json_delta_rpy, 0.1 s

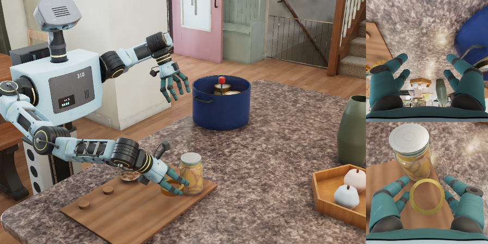R 682 -56 85, 21 69 -70, 96 -29 0, 65, tips 18 -41 131, 19 41 131, -19 43 131, -19 -43 131. L 399 295 200, 42 7 -91, -14 99 1, 73, tips 19 45 131, 19 -45 131, -19 -45 131, -19 44 131. Base. Camera 1426 -877 808, -59 69 -42, 76 64 -2

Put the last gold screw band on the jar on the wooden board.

{"right": {"position": {"x": -0.1, "y": -0.1, "z": 5.9}, "middle": {"middle_x": 0.0, "middle_y": -0.9, "middle_z": 0.1}}, "left": {"position": {"x": 0.0, "y": 0.3, "z": 6.5}, "grip": 0.65}}
